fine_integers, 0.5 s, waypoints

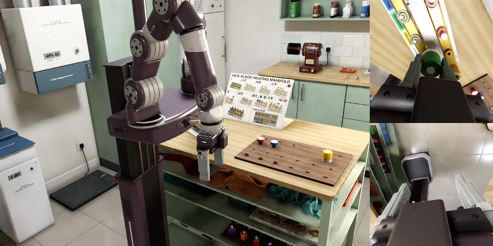R 329 -248 269, 0 0 -100, 0 -100 0, 94. L -121 601 204, 1 0 -100, 91 41 1, 39. Base. Camera 693 -1024 759, -46 81 -37, 88 48 -6
32880,-24773,26900,-31410,-2,23,9400,-12066,60090,20365,17076,26296,61,3903,0,0,0

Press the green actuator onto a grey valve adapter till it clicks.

32850,-24771,26908,-31418,-1,23,9400,-22079,61588,15088,15072,27632,-11,2910,-9,-3,1
